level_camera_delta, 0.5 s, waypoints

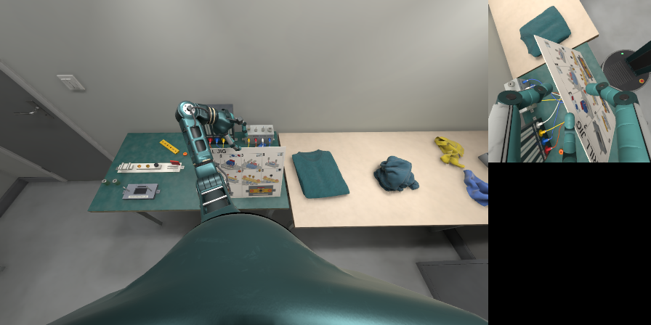R -25 535 466, 50 87 -4, -73 39 -56, 61, tips 0 -40 153, 33 19 153, -33 19 153. Base. Camera 1714, 0 83 55, 100 0 0

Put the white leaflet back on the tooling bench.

R491463450508501500522t500490500i511506500m490505500 B500500500
